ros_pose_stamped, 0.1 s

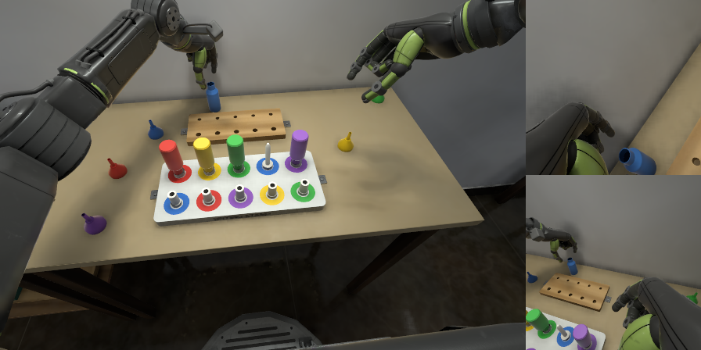R 456 -213 239, -8 58 -81, 100 1 -9, 37, tips 15 11 125, 15 83 126, 6 44 74, -10 40 66, -21 39 59. L 720 71 109, 6 -2 -100, -92 39 -6, 36, tips 16 -12 124, 15 -82 126, 6 -43 74, -10 -41 66, -21 -39 59. Base. Camera 97 -9 485, 60 -6 -80, -10 -99 0
right_pose: {position: {x: 0.4560, y: -0.2125, z: 0.2394}, orientation: {x: -0.678, y: -0.666, z: -0.187, w: 0.247}}
right_gripper: {position: 0.0367}
right_thumb: {thumb_x: 0.0153, thumb_y: 0.0115, thumb_z: 0.1246}
right_index: {index_x: 0.0146, index_y: 0.0827, index_z: 0.1256}
right_middle: {middle_x: 0.0059, middle_y: 0.0436, middle_z: 0.0738}
right_ring: {ring_x: -0.0102, ring_y: 0.0400, ring_z: 0.0661}
right_little: {little_x: -0.0215, little_y: 0.0387, little_z: 0.0593}
left_pose: {position: {x: 0.7196, y: 0.0705, z: 0.1093}, orientation: {x: -0.554, y: 0.832, z: -0.024, w: 0.021}}
left_gripper: {position: 0.0358}
left_thumb: {thumb_x: 0.0155, thumb_y: -0.0119, thumb_z: 0.1241}
left_index: {index_x: 0.0145, index_y: -0.0818, index_z: 0.1256}
left_middle: {middle_x: 0.0062, middle_y: -0.0435, middle_z: 0.0743}
left_ring: {ring_x: -0.0099, ring_y: -0.0405, ring_z: 0.0660}
left_little: {little_x: -0.0215, little_y: -0.0391, little_z: 0.0595}
base: {forward: 0.0000, left: 0.0000, turn_left: 0.000}

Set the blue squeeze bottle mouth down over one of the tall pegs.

right_pose: {position: {x: 0.4562, y: -0.2125, z: 0.2392}, orientation: {x: -0.678, y: -0.666, z: -0.187, w: 0.247}}
right_gripper: {position: 0.0364}
right_thumb: {thumb_x: 0.0149, thumb_y: 0.0112, thumb_z: 0.1246}
right_index: {index_x: 0.0147, index_y: 0.0828, index_z: 0.1256}
right_middle: {middle_x: 0.0058, middle_y: 0.0434, middle_z: 0.0737}
right_little: {little_x: -0.0212, little_y: 0.0386, little_z: 0.0593}
left_pose: {position: {x: 0.7199, y: 0.0701, z: 0.1046}, orientation: {x: -0.554, y: 0.832, z: -0.024, w: 0.021}}
left_gripper: {position: 0.0345}
left_thumb: {thumb_x: 0.0150, thumb_y: -0.0144, thumb_z: 0.1241}
left_index: {index_x: 0.0146, index_y: -0.0793, index_z: 0.1256}
left_middle: {middle_x: 0.0063, middle_y: -0.0435, middle_z: 0.0744}
left_ring: {ring_x: -0.0100, ring_y: -0.0403, ring_z: 0.0657}
left_little: {little_x: -0.0214, little_y: -0.0392, little_z: 0.0599}
base: {forward: -0.0001, left: 0.0002, turn_left: 0.000}
